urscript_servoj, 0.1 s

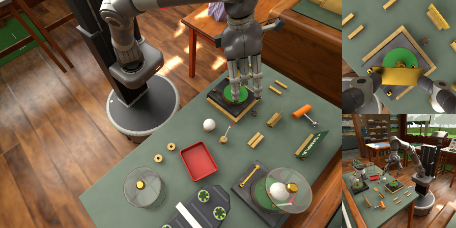R joints 31 28 56 55 -58 117 24, 654 42 1026, 18 14 -97, 67 -75 2, 49, tips 0 -36 176, 30 96 176, 0 36 178, -30 94 176. Torso joints 425. Base. Camera 787 -382 1501, -37 31 -88, 74 66 -8
servoj([0.5401, 0.4800, 0.9824, 0.9589, -1.0073, 2.0423, 0.4275])
rq_move(173)
set_thumb([0.000, -0.036, 0.176])
set_index([0.030, 0.096, 0.176])
set_middle([0.000, 0.036, 0.178])
set_ring([-0.030, 0.094, 0.176])
set_torso([0.425])
set_base([0.000, 0.000, 0.0000])

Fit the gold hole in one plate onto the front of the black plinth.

servoj([0.4086, 0.5181, 0.8645, 0.8654, -1.1124, 2.1785, 0.5971])
rq_move(199)
set_thumb([0.000, -0.026, 0.173])
set_middle([0.000, 0.020, 0.174])
set_base([0.000, 0.000, 0.0001])
